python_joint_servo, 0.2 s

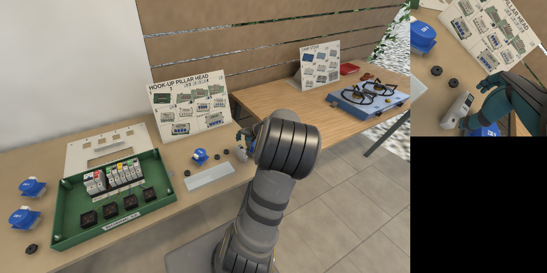R joints 48 16 1 113 49 35 -84, 417 -255 95, 0 0 -100, 100 0 0, 64, tips 12 1 105, 18 78 106, 3 78 106. Torso joints 507. Base. Camera 13 123 663, 65 -30 -70, -43 -90 0
arm.servo_j([0.832, 0.275, 0.017, 1.970, 0.861, 0.604, -1.465])
arm.gripper.move(0.064)
arm.move_thumb(0.012, 0.001, 0.105)
arm.move_index(0.018, 0.078, 0.106)
arm.move_middle(0.003, 0.078, 0.106)
torso.move(0.507)
base.move(0.000, 0.000, 0.000)

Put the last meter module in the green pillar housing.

arm.servo_j([0.838, 0.304, 0.034, 1.967, 0.898, 0.581, -1.511])
arm.gripper.move(0.055)
arm.move_thumb(0.012, 0.006, 0.105)
arm.move_index(0.018, 0.074, 0.106)
arm.move_middle(0.003, 0.073, 0.106)
